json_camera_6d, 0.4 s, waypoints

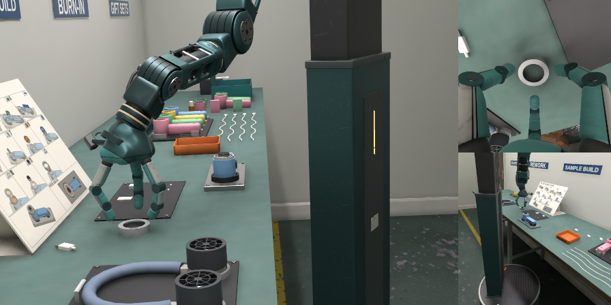R -174 103 1140, 6 98 21, 89 -15 44, 68, tips 0 -43 152, 36 21 152, -37 21 152. Base. Camera 379, -5 -98 -21
{"arm": {"position": [-0.174, 0.103, 1.140], "rotation": [-0.460, -0.163, 0.873, 0.886, -0.151, 0.438], "gripper": 0.068, "thumb": [0.000, -0.043, 0.152], "index": [0.036, 0.021, 0.152], "middle": [-0.037, 0.021, 0.152]}, "base": [0.000, 0.000, 0.000]}

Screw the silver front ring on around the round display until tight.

{"arm": {"position": [-0.175, 0.114, 1.141], "rotation": [-0.459, -0.162, 0.873, 0.886, -0.149, 0.438], "gripper": 0.070, "thumb": [0.000, -0.043, 0.152], "index": [0.037, 0.021, 0.152], "middle": [-0.036, 0.021, 0.153]}, "base": [0.000, 0.000, 0.000]}
